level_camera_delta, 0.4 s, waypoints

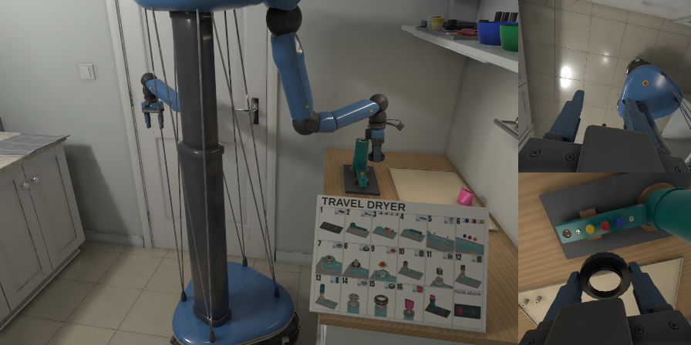R 487 581 1428, 10 99 3, 19 -5 98, 66. L -520 557 1767, 0 100 0, 98 0 -18, 56. Base. Camera 1547, 0 42 91, 100 0 0

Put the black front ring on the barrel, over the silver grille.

R484441585500477500490 L500500500 B500500500
